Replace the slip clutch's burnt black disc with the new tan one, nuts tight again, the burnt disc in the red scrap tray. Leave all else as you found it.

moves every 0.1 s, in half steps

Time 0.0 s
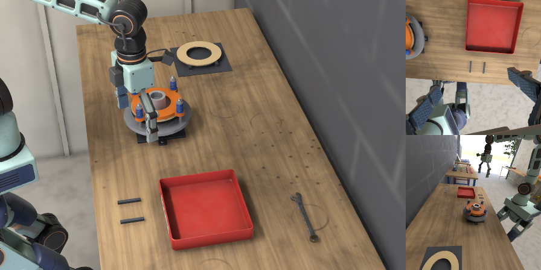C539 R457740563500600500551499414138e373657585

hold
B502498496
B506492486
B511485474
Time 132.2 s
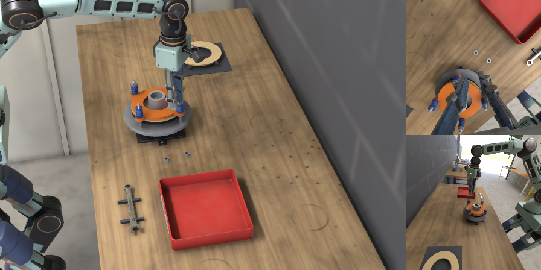C539 R475762620500600500454500411025e395678592

R425498591500594500500e450446550
R424500589500594500500e451450555
R422500589500596502500e452456559
R424500589500596502500e453464557
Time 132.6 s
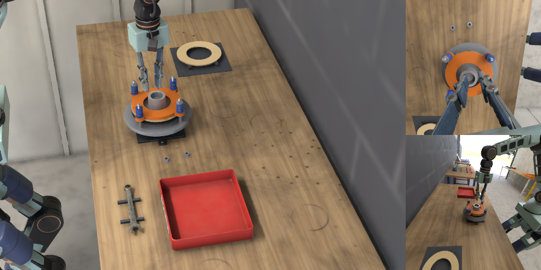C539 R458762640500600500406500465025e383667604

R428502584500596502500e456470552
R436506574500588502500e465478545
R456522550500558502500e484490525
R480536522
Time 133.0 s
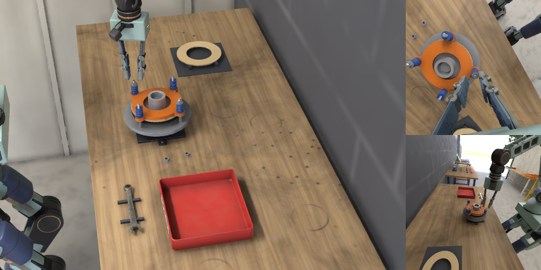C539 R446765654500600500401500516025e376662614

R495534505
R498524502
R500512500
R502504500500500500484
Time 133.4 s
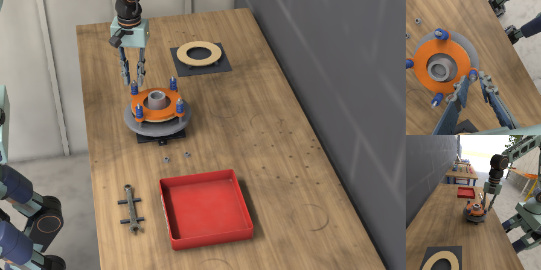C539 R446770654499600500401499516025e378663614

hold
hold
hold
R500500500500500500495
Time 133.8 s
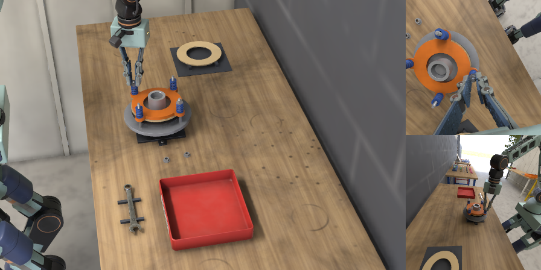C539 R446770654499600500401499516013e378663614

hold
hold
R500500500500500500504
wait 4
R500500498502454498500
R500498498502406498500
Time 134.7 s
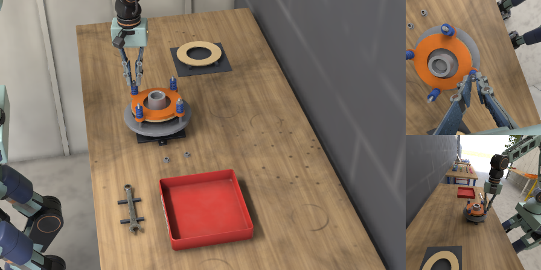C539 R446770654500600500400500492012e378663613

R500498500500390500500e512510474
R500498500500390500500
R500498500502390500500
R500498500502388500500e516512467
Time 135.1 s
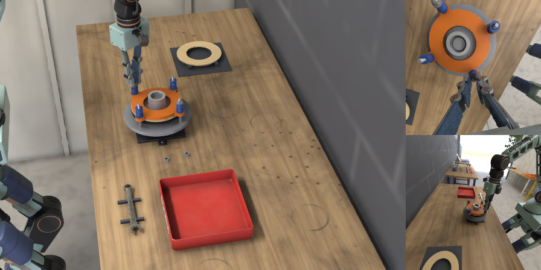C539 R446770654500600500440500420012e380665608

R502498500500390500500
R502498500502390500500e520518462
R500498500502390500500
R500498502502388500500e523524459
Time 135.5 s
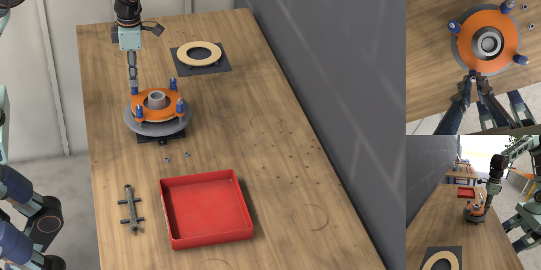C539 R446770654500600500520500402012e385669600

R500498502502388500500
R500498502502388500500e527532457
R500498502502390498500
R500498502502388500500e529538458
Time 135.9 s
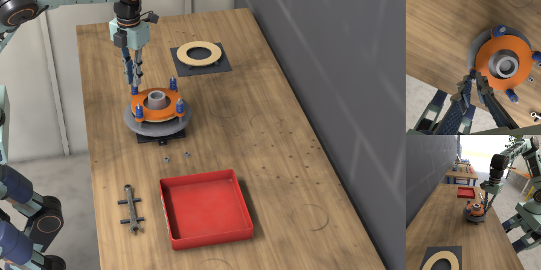C539 R446770654500600500587500451013e390675591

R500498502502390500500
R500498502502390500500e530544462
R500498502502390500500
R501498504502390500500e529548468
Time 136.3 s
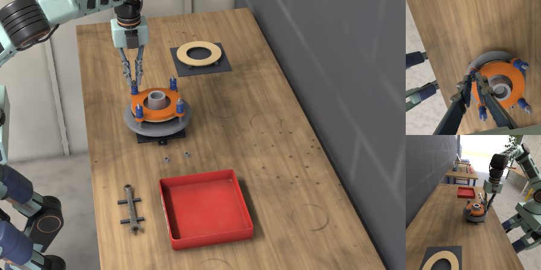C539 R446770654500600500595501532013e397685583

R501498504502388500500
R500498502502388498500e528548475
R500498502502388498500
R500498502502396500510
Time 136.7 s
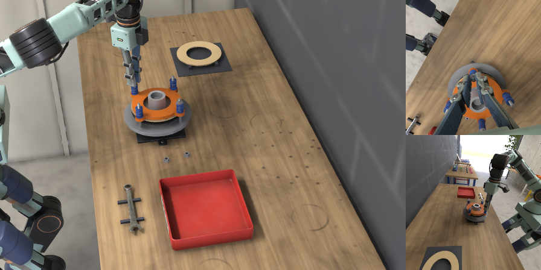C539 R446770654500600500539500592013e403695578

R500498502502436500509
hold
R498502500500496500500
R498502500500508500500e502504502
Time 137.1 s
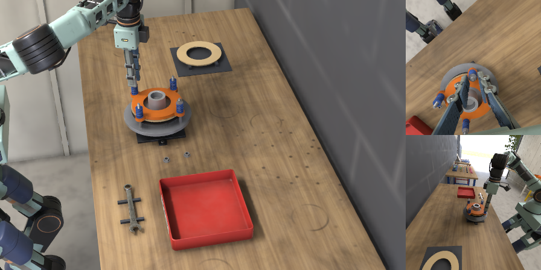C539 R446770654500600500521500598022e404698576

R498502500500550502500e493486507
R500500500500594502500
R500498500498614502500e473450521
R500500500498616502500
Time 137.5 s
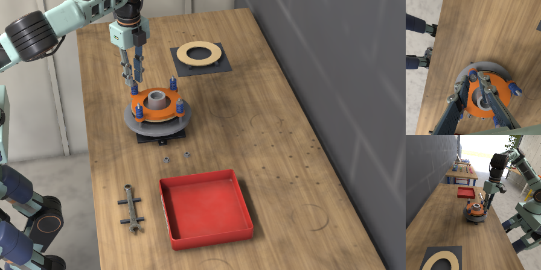C539 R446770654500600500579500562022e401691579

R500500500500618502500e472452525
R498500500500618500500
R500500498498616500500e469456532
R500500500498618502500
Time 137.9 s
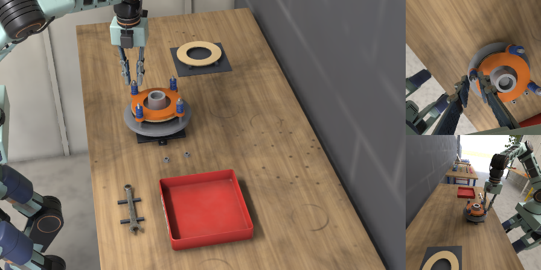C539 R446770654500600500597500477022e394681586

R500500500500618502500
R500500500500616500500e470460538
R500500500500616500500
R500500500500616502500e473470541
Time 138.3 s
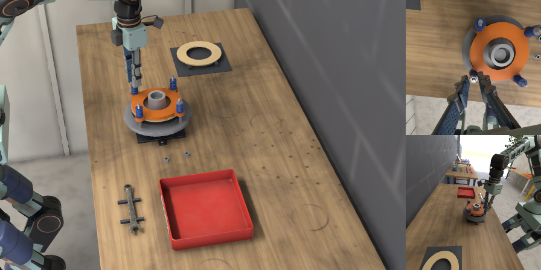C539 R446770654500600500543500410022e388672595

R500500498498618502500
R500500498498616500500e476476539
R500500500498616500500
R500500500500616500500
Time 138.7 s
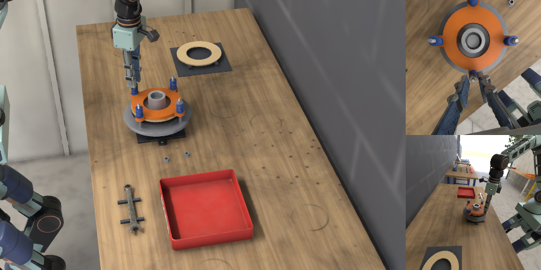C539 R446770654500600500457500410022e383667604

R500500500500618500500e481486532
R500500500498618500500
R500500500498616500500
R500500500500616500500e488490522
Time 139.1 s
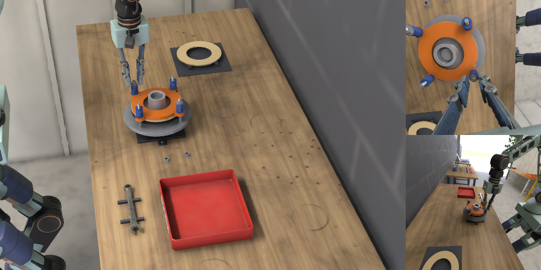C539 R446770654500600500403500477022e379664612

R500500498500616500500
R500500498498618500500
R498500502498618500500
R500500500500608500500e494498513
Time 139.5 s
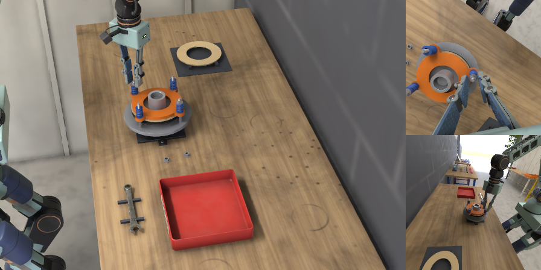C539 R446770654500600500421500561022e377662617

R502500498500566500500
R500500498500522500487
hold
hold
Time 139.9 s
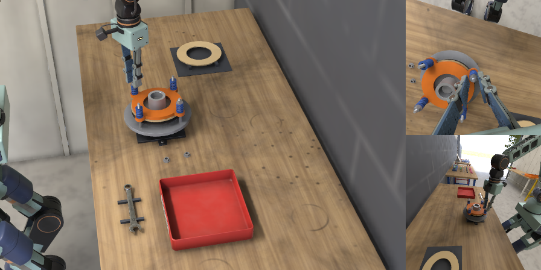C539 R446770654500600500435500576022e376662617

hold
hold
hold
hold
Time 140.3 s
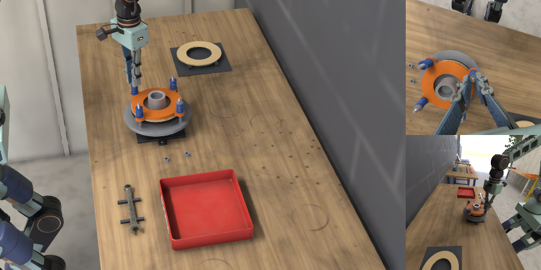C539 R446770654500600500434500575013e376662617

hold
R502500500500492500500
R502500500500450500495
R502500500500406500504
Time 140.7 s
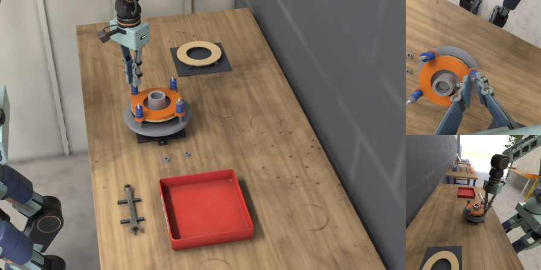C539 R446770654500600500417500556012e377662617

R500500500502388500500
R500500500502382500500e510506474
R500500502502382500500
R500500502502384500500
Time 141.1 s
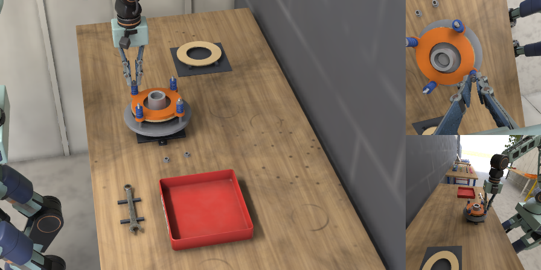C539 R446770654500600500404500471012e379664612

R500500502502382500500e513510471
R500498502502382500500
R500498502502382500500e516514465
R500498502502382498500
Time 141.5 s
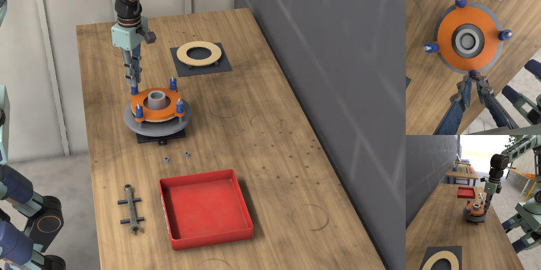C539 R446770654500600500463500407012e382666606

R500498502502384500500e519518460
R500498502502384500500
R500498500502384500500e525526455
R500498502502384500500
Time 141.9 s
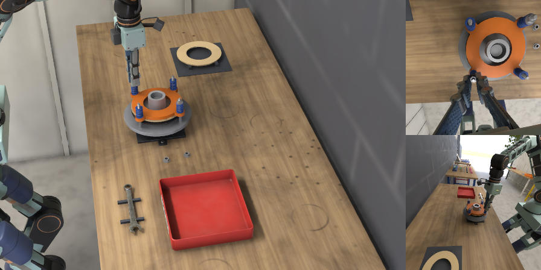C539 R446770654500600500548500412013e386671597

R500498502502382500500e529536456
R500498502502382500500
R500498500502382500500e531542456
R500498502502382498500
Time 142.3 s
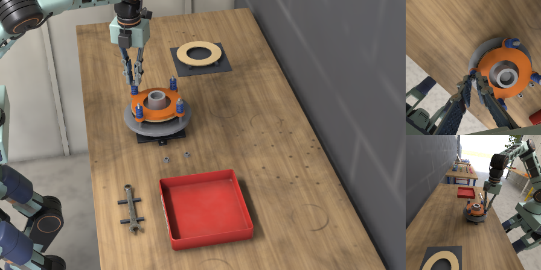C539 R446770654500600500599500483013e393679588

R500498502502382498500e532548462
R500498502502382500500
R500498502502384500500
R500498502502384498500e530550472
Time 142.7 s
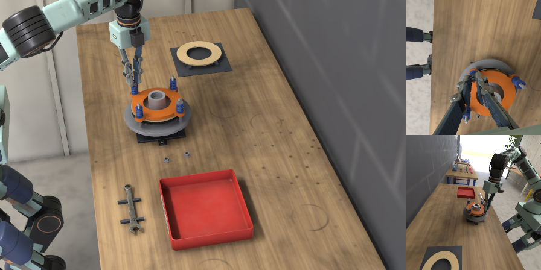C539 R446770654500600500575500566013e399689581

R500498502502382498500
R502498502502392500510
R502498502502432500509e517532491
hold
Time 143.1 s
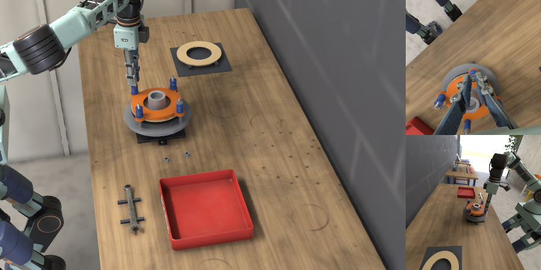C539 R446770654499600500521500598013e405698577

hold
hold
hold
hold
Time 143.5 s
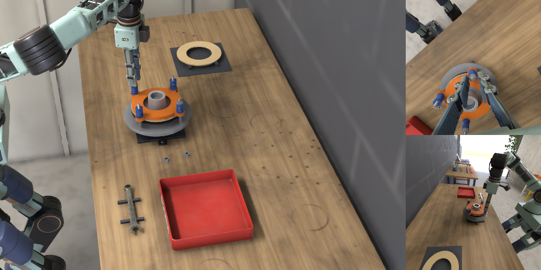C539 R446769654500600501521500598022e405699576

hold
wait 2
R498500500498548500500
R498500500498598500500e478458516
R498500500500616502500
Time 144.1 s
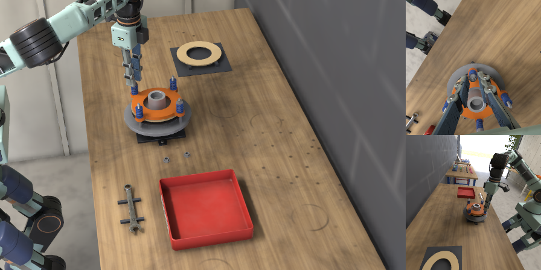C539 R446769654500600500554500584022e402694578

R500502498500618502500
R502500500500618502500e470452528
R500498502500618500500
R500500498498616500500e471456532
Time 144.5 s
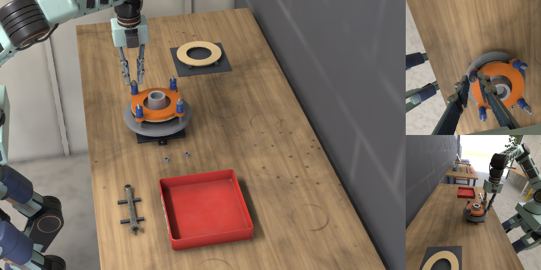C539 R446769654500600500599500511022e395683584

R498500498498618502500
R500500500500616502500
R500500500500618500500e470462540
R500500500500618500500
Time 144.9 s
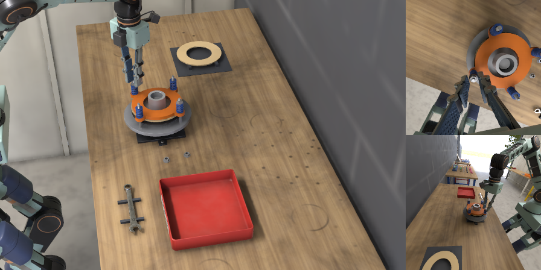C539 R446769654500600500570500428022e389674593

R500500500500616502500
R500500500498616502500e477474541
R500500500498614500500
R500500500498616500500e478480536
